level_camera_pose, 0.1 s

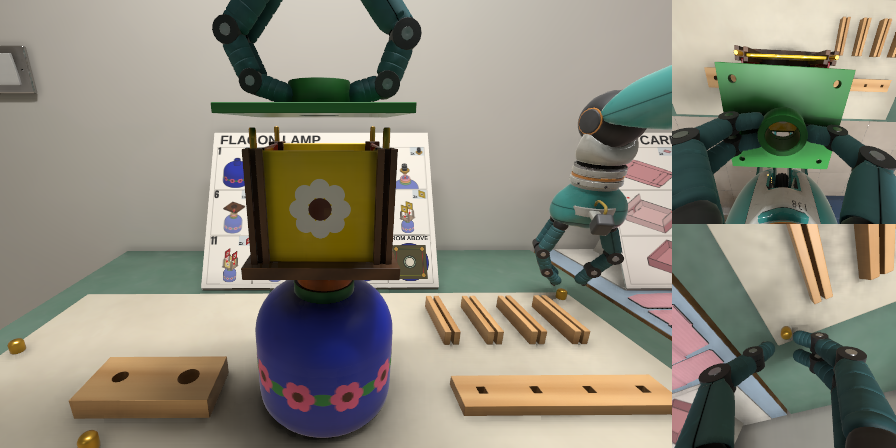R 369 226 466, 5 99 12, -93 0 36, 19, tips 0 -19 145, 12 18 147, -12 18 146. L -11 -11 260, 1 100 -1, 100 -1 -1, 38, tips 0 28 129, 12 -27 130, -12 -27 130. Base. Head 0 17. Camera 282, 0 30 96, 100 0 0
R592557367505599512407500536019t500500500i500500500m500500500 L497497315501600499600499499038t500500500i500500500m500500500 B500500500 E500500

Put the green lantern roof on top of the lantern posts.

R592557367505599512407500536020 L497497316501600499600499499023t500490496i500508497m500509497
